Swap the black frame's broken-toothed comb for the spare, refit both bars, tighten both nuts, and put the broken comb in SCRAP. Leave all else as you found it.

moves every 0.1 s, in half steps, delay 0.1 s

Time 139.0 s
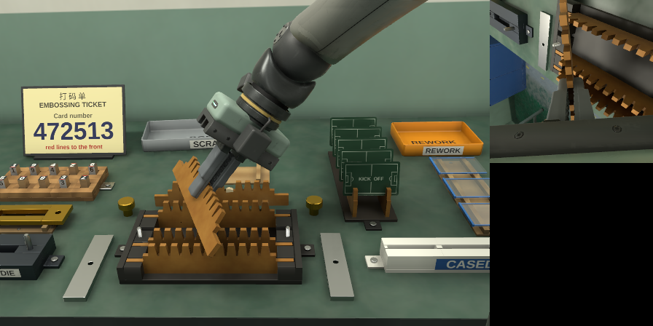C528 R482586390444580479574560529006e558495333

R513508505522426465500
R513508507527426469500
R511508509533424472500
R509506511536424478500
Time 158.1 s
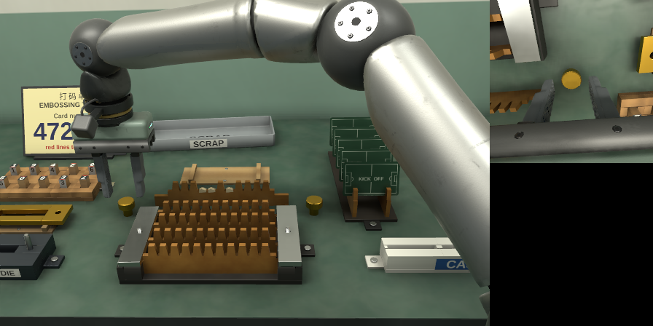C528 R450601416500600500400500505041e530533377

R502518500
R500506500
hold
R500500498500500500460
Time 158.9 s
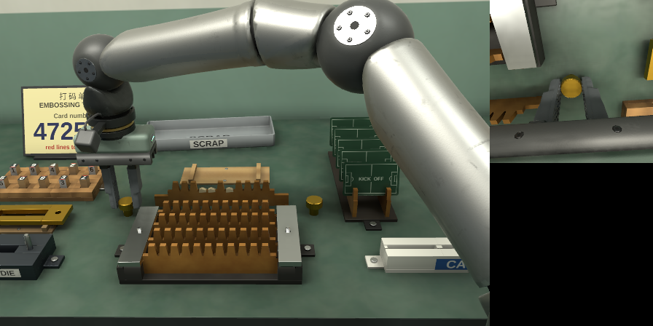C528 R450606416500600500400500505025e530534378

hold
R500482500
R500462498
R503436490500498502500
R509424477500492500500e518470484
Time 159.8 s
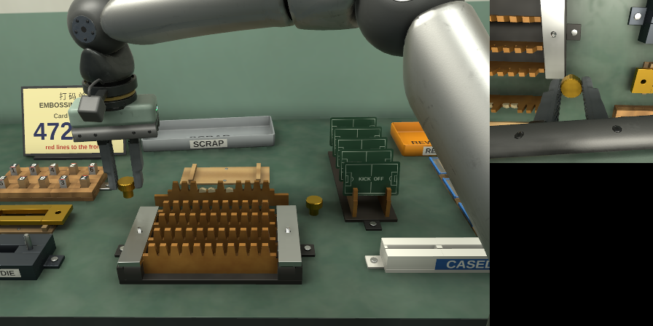C528 R455589402500600501400500491025e539522372

R524514443498484498500
R511522475
R503518494500498500500
hold
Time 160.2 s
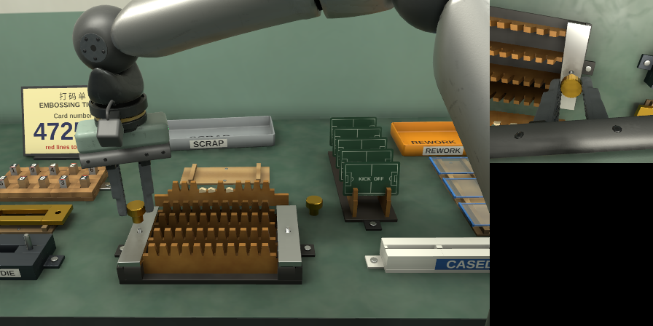C528 R460592391500600500402500481025e545516367

hold
hold
R500504498
R500510498
R500512500
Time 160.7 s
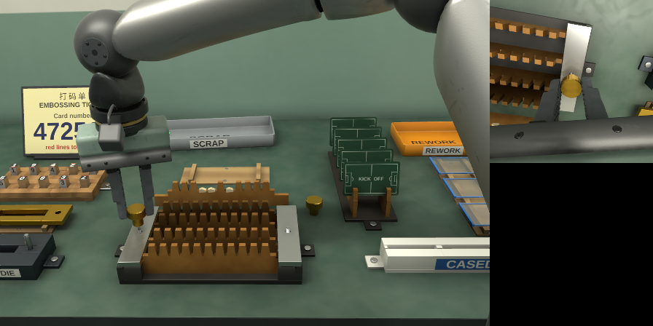C528 R460594391500600500402500480025e545516367

R500510500
R500508500
R500506500
hold
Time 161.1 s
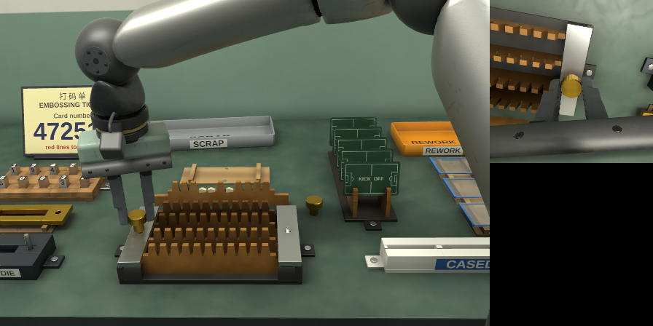C528 R460596391500600500402500480025e545517368

hold
R500504500498548500500
R500504500498594500500
R500504500500610500500
R500504500500612500500
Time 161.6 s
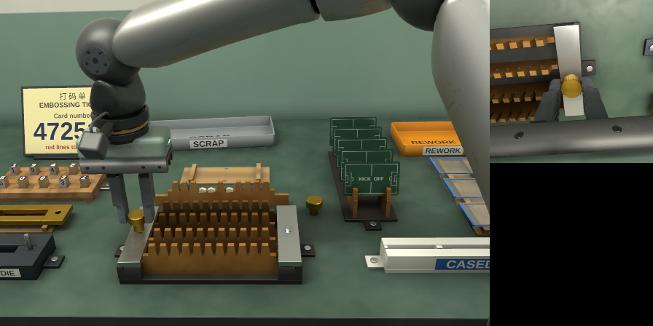C528 R460596391500600500401500514025e543515365

R500504500500612500500
R500504500500612500500
R500504500500614500500
R500504500500614500500
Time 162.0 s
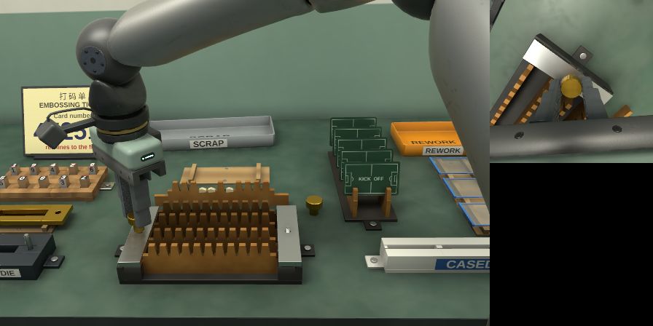C528 R460596391500600500445500583025e540511358

R500504500500612500500e488492479
R500504500500612500500
R500504500500614500500
R502504500500612500500
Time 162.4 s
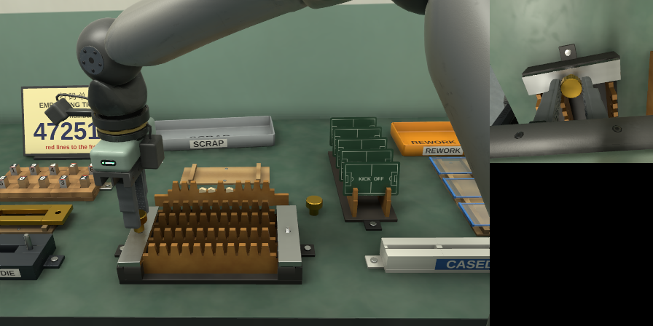C528 R460596391500600500526500597025e537509353

R500504500500612500500
R500504498500614498500
R500504498500612498500
R500504498500612500500
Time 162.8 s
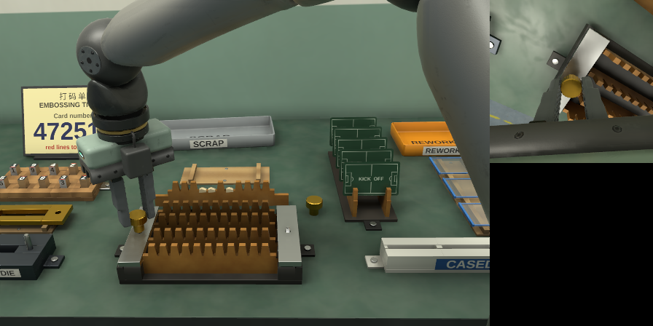C528 R460596391500600500590500544025e534507348

R500504498500614500500
R500504498500612500500
R500504498500612500500
R500504498498612500500
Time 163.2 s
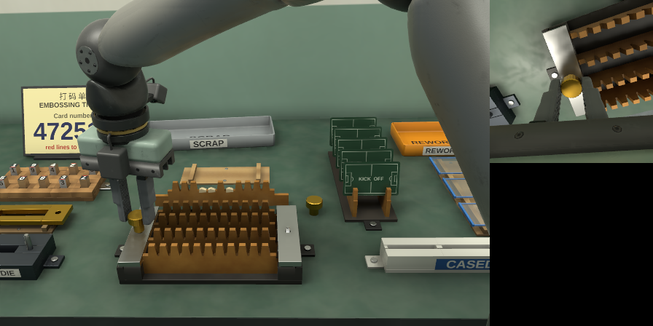C528 R460596391500600500593500463025e531506344

R500504498500614500500
R500504498500614500500
R500504498498612500500
R500504498500604500500
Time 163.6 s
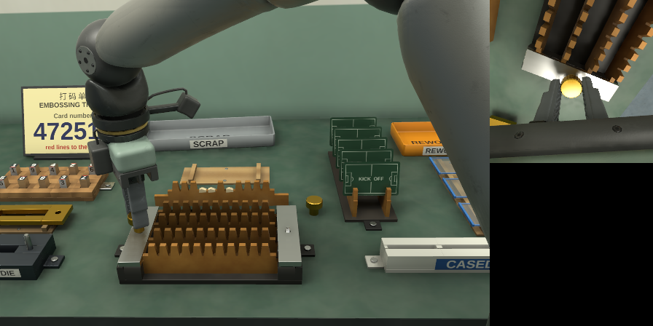C528 R460596391500600500533500406025e528506340

R500504498500566500500
hold
hold
hold
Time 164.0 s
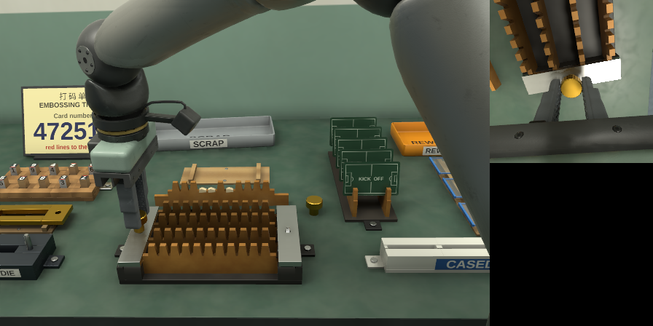C528 R460596391500600500484500401025e526506337

R500504500500502500510
R500504500500502500508
hold
hold
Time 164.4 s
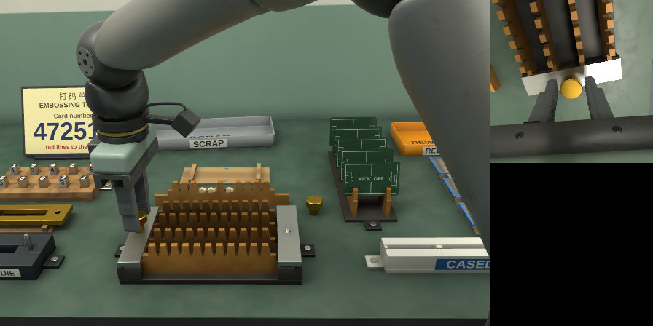C528 R460596391500600500484500401033e526506337

R500500500500472500500
R500500500500424500500
R500498500500394500500
R500498500500384500500
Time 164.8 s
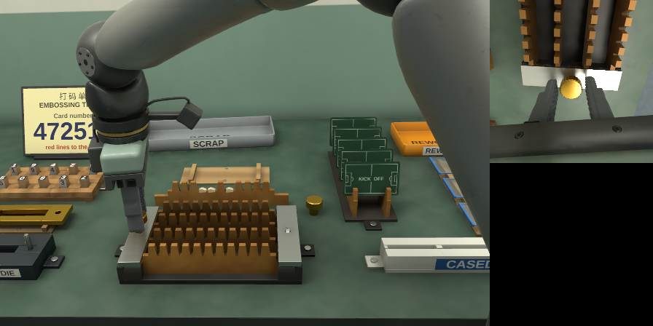C528 R460596391500600500521500402033e527506339

R500500500500382500500e517502524
R500500500500382500500
R500500500500382500500
R500500500500382498500
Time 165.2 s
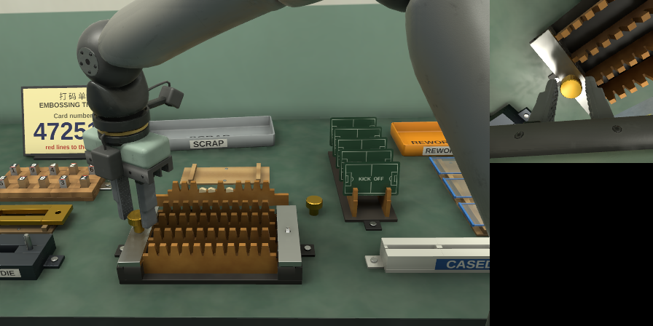C528 R460596391500600500589500455033e530506343

R500500500500382498500
R500500500500382500500
R500500500500382500500
R500500500500382500500
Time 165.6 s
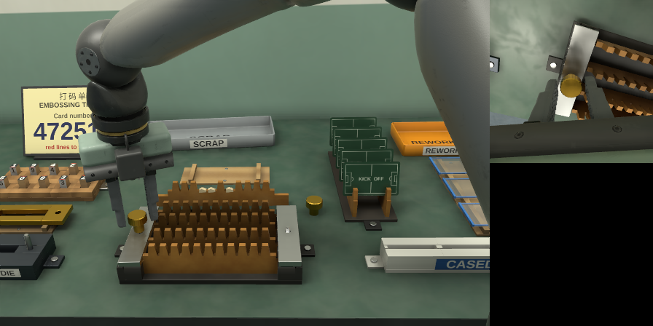C528 R460596391500600501591500542033e533507347

R500500500500382500500
R500500500500382500500
R500500500500382498500
R500500500500382498500e518512532
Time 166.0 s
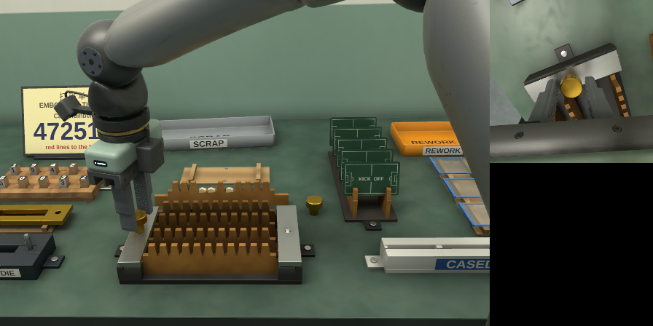C528 R460596391500600500524500597033e536508352

R500500500500382500500
R500500500500382500500
R498500498500382500500
R500500500500382500500
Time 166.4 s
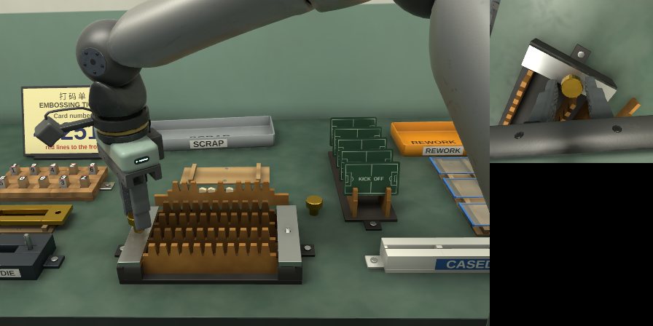C528 R460596391500600500439500579033e540511358

R502500502500382500500
R500500500500384500500
R498500500500382500500
R500500500500382500500
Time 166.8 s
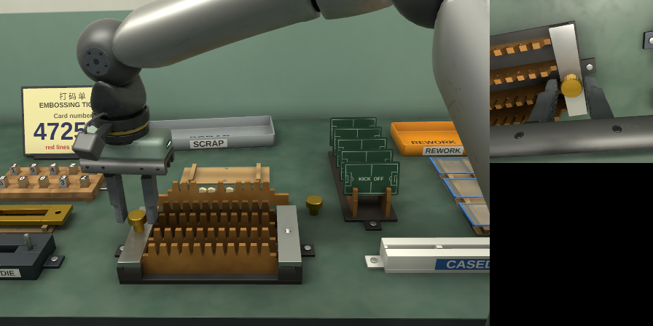C528 R460596391500600500400500502033e544514365

R500500500500410500500e514524531
R500500500500456500500
hold
hold
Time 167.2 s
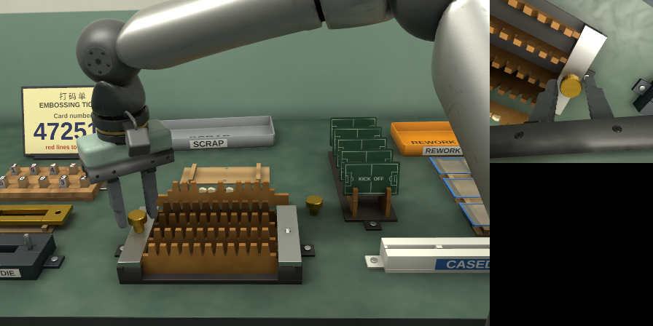C528 R460596391500600500413500451033e546519371

hold
R500502500500502500467
hold
hold
hold
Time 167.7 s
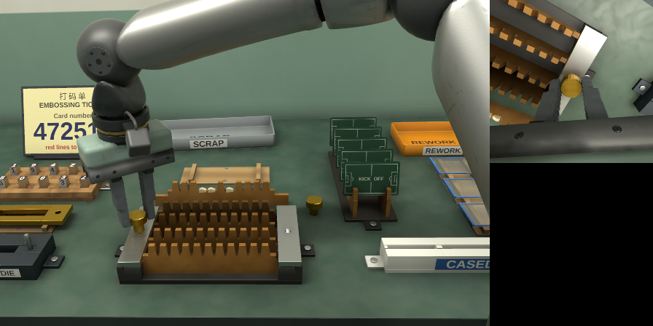C528 R460596391500600500413500451025e546519371

R500500500500526500500
R500500500500574500500
R500500498500606500500
R500500498500616500500
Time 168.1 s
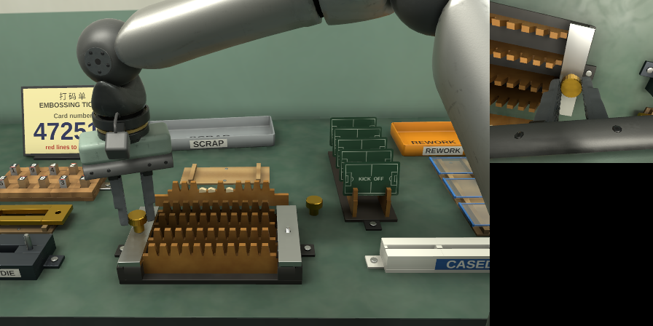C528 R460596391500600500401500486025e545517368

R500500498500618500500
R500500500498618500500
R500500500498618500500
R500500500500618500500
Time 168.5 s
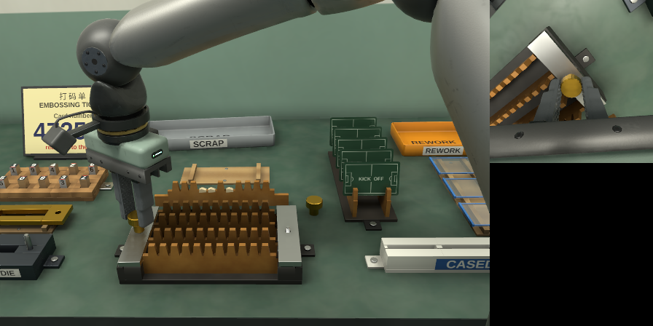C528 R460596391500600500427500568025e542512361

R500500500500618500500
R500500500500618500500
R500500500500618500500
R500500500500618500500
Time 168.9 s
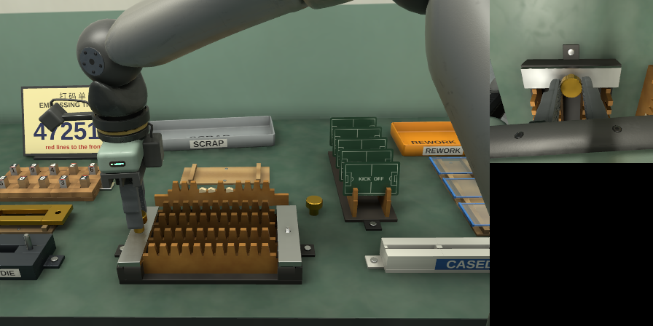C528 R460596391500600500508500600025e538509354

R500500500500618500500
R500500500500618500500
R500500500500618500500e488496485
R500500500500618500500
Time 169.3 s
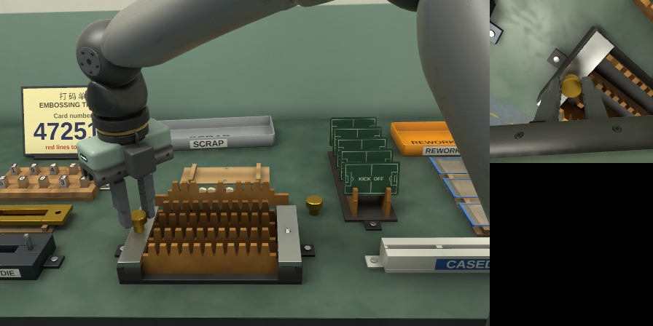C528 R460596391500600500583500556025e534507349

R500500500500618500500
R500500500500618500500
R500500500500618500500
R500500500500618500500
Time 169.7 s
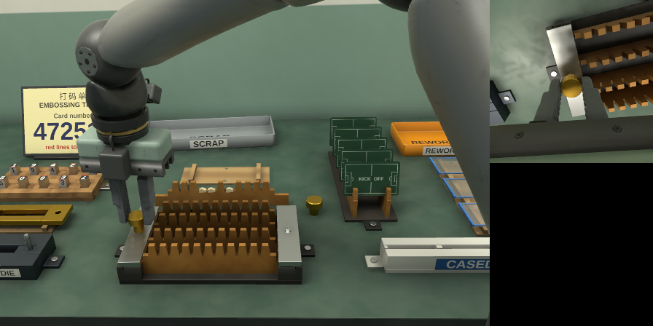C528 R460596391500600500595500470025e531507345

R500500500500618500500
R500500500500618500500
R500500500500618500500
R500500500500618500500
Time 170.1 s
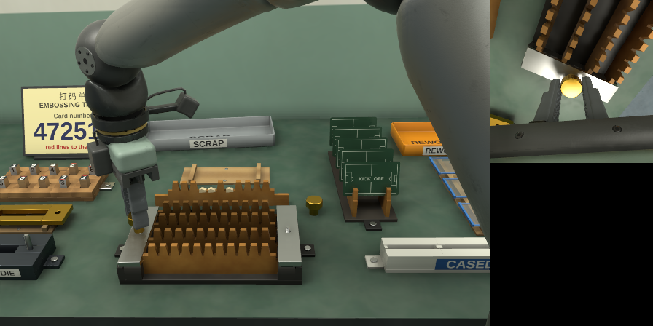C528 R460596391500600500536500407025e528506341

R500500500500592500500
R500500500500544500500
hold
hold
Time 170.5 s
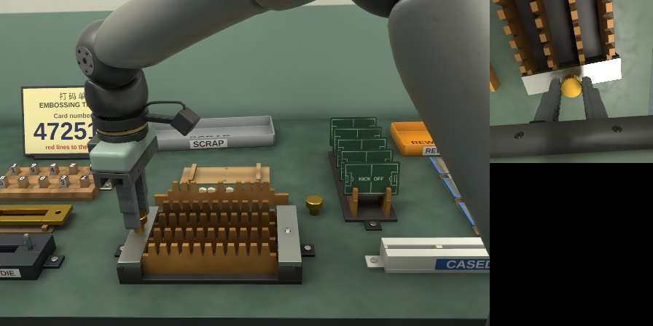C528 R460596391500600500484500401025e526506338

R500500500500500500510
R500500500500500500508
hold
hold
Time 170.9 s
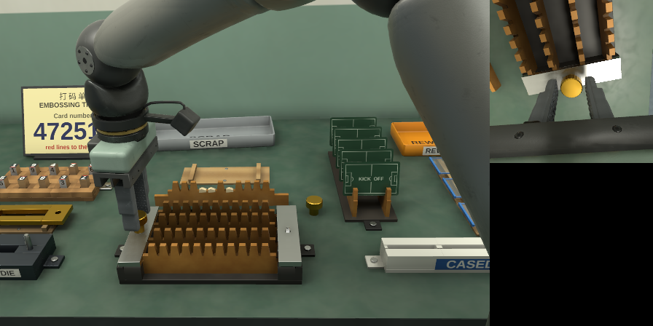C528 R460596391500600500484500401033e526506338

R500500500500492500500
R500500500500450500500
R500500500500404500500
R500500500500386500500
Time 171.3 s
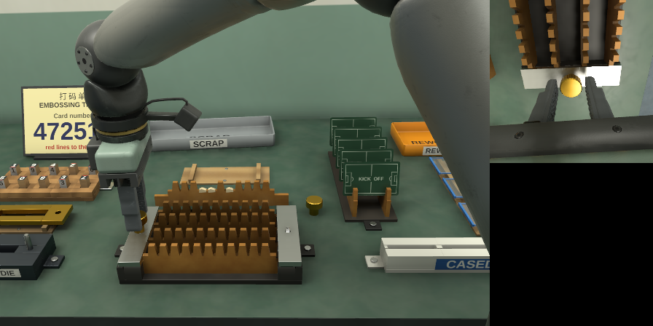C528 R460596391500600500510500400033e526506339

R500500500500384500500
R500500500500382500500
R500500500500382500500
R500500500500382500500
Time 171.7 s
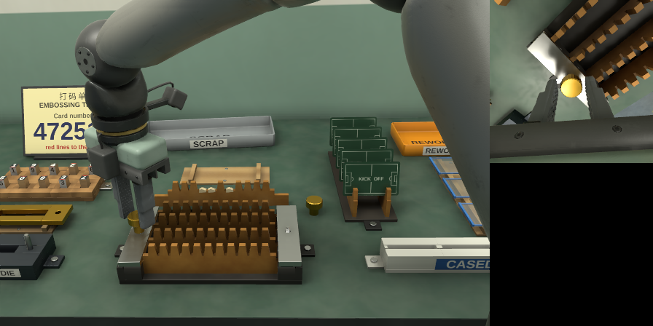C528 R460596391500600500584500445033e529506342

R500500500500382500500
R500500500500382500500
R500502500500382500500e517506526
R502502500500382498500
